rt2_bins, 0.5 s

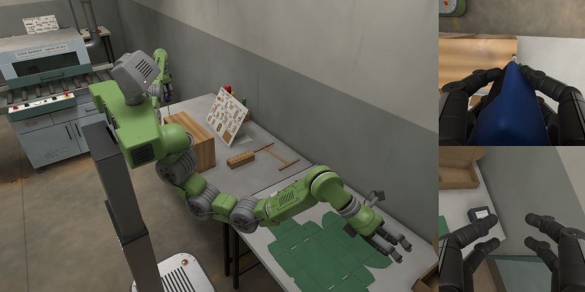R 424 -791 537, 40 -71 -57, -35 -70 62, 35, tips 19 -25 146, 18 26 147, -18 25 147, -18 -25 146. L 399 699 395, 3 1 -100, -1 100 1, 19, tips 23 16 144, 18 -20 145, -18 -14 144, -18 16 144. Base. Camera -179 -952 1211, 40 70 -59, 85 -52 -4

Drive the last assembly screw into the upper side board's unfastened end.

0 128 128 128 128 128 128 184 128 128 128 128 128 128 128 128 128 128 128 128 128 128 126 128 128 128 246 128 128 128 128 128 128 128 128 128 128 128 128 128 128 128
